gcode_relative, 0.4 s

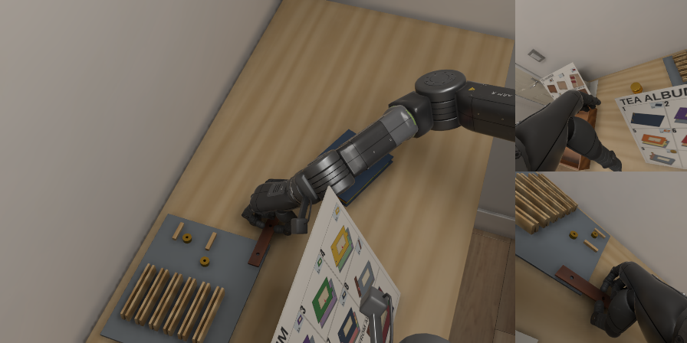R 555 -346 4, 0 0 -100, 88 -47 0, 9, tips 18 30 107, 18 63 108, 6 45 63, -10 43 56, -22 42 51. L 588 171 318, 0 0 -100, -100 0 0, 96, tips 15 12 123, 21 -106 124, 4 -106 125, -13 -107 122, -28 -104 102. Base. Camera 649 405 1116, -6 -63 -78, -99 13 -2

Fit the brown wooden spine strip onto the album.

T1 G91 G1 X0.4 Y0.7 Z-0.4 A0.0 B0.0 C0.0 S0.0
T1 M100 (little) -0.4 0.0 1.1
